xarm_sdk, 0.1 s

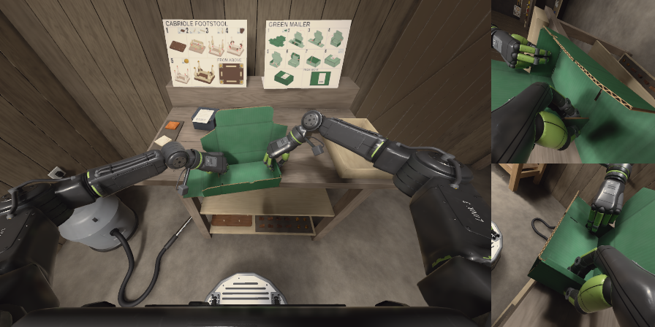R 524 -120 904, 1 0 -100, -10 99 0, 4, tips 16 39 123, 26 57 125, 7 59 124, -10 43 57, -22 41 51. L 517 105 882, 47 2 -88, -3 100 0, 0, tips 11 -38 123, 22 -49 124, 5 -49 123, -10 -43 56, -22 -42 51. Base. Head 0 49. Camera 98 -1 1409, 66 0 -75, 0 -100 0
right.set_servo_cartesian([523.7, -120.3, 903.5, -180.0, 0.7, -174.1])
right.set_gripper_position(33)
right.move_thumb(16.5, 39.4, 122.7)
right.move_index(25.8, 57.4, 124.8)
right.move_middle(6.8, 58.9, 123.7)
right.move_ring(-9.9, 43.4, 56.7)
right.move_little(-22.1, 41.3, 51.4)
left.set_servo_cartesian([516.5, 104.8, 882.2, 179.7, 28.0, -178.4])
left.set_gripper_position(0)
left.move_thumb(10.8, -37.8, 123.4)
left.move_index(22.1, -49.1, 124.3)
left.move_middle(5.4, -49.2, 123.2)
left.move_ring(-9.9, -43.0, 56.1)
left.move_little(-21.8, -41.8, 50.8)
base.move(0.0, 0.0, 0.0)
head.move(-0.1, 48.7)

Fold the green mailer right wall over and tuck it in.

right.set_servo_cartesian([522.7, -118.7, 890.9, -180.1, 0.3, -174.0])
right.set_gripper_position(2)
right.move_thumb(19.8, 75.3, 101.7)
right.move_index(20.3, 39.3, 116.1)
right.move_middle(5.5, 45.5, 116.7)
right.move_ring(-9.9, 43.2, 56.5)
right.move_little(-21.8, 41.3, 51.3)
left.set_servo_cartesian([515.7, 106.5, 870.5, 179.1, 27.0, -178.8])
left.move_thumb(20.9, -78.1, 99.7)
left.move_index(18.4, -30.9, 114.2)
left.move_middle(4.7, -32.4, 112.5)
left.move_ring(-9.9, -42.9, 56.5)
left.move_little(-21.4, -41.8, 50.7)
base.move(0.1, 0.0, 0.0)
head.move(0.0, 48.6)
